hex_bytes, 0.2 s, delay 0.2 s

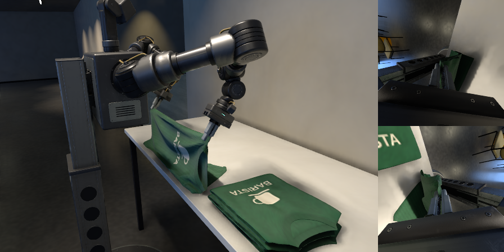R 51 345 1025, -52 82 -24, -75 -58 -33, 5. L -213 346 1597, -52 82 -24, 74 58 34, 7. Base. Camera 555, -1 28 96, 100 4 0

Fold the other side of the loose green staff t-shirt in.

80072C825800800800F0F8048D8819800800800EFA800800800
